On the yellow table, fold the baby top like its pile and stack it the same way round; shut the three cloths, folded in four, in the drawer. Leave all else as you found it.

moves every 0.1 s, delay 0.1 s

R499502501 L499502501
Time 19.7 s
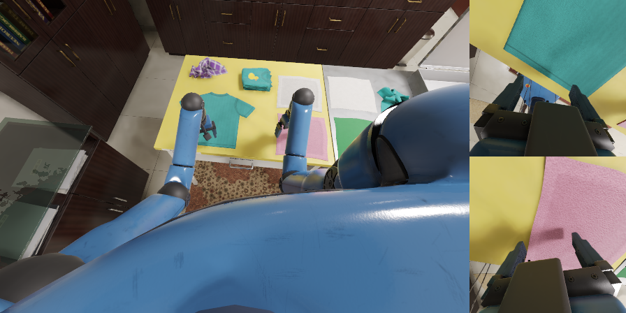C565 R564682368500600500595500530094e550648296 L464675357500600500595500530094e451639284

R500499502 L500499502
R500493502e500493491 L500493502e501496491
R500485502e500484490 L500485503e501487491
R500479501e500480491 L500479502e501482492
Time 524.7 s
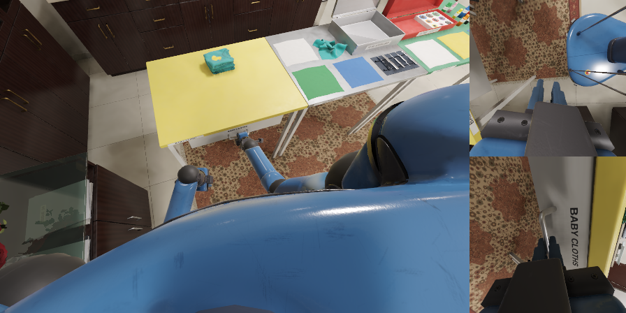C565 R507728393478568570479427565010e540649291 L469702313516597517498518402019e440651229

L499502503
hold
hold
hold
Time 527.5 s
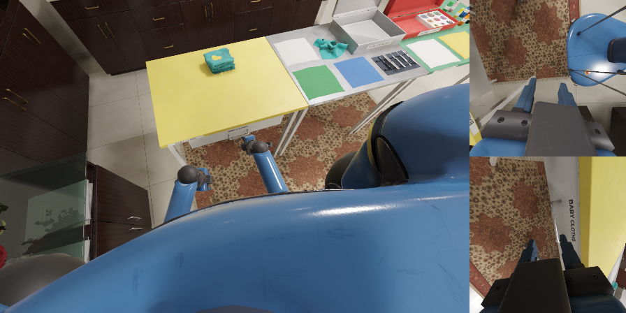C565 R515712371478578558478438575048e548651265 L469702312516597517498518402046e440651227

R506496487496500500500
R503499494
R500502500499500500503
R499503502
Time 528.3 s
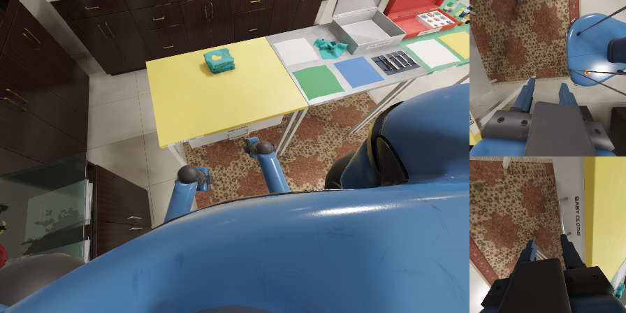C565 R517709365478582553477443579051e549651261 L469702312516597517498518402050e440651228

hold
hold
R499503501
hold
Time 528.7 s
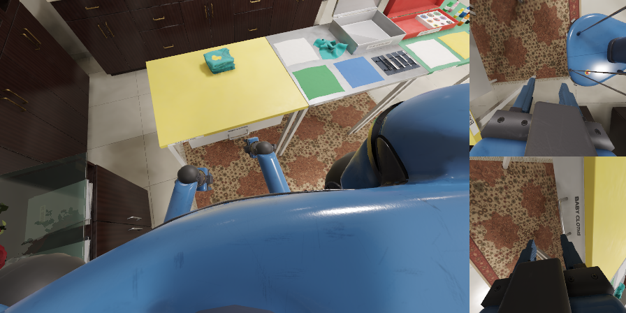C565 R517709365478582553477443579051e549651261 L469702312516597517498518402050e440651228

hold
hold
hold
hold
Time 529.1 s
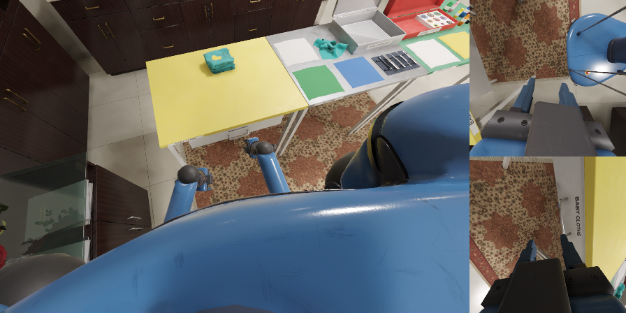C565 R517709365478582553477443579051e549651261 L469702312516597517498518402050e440651228

done
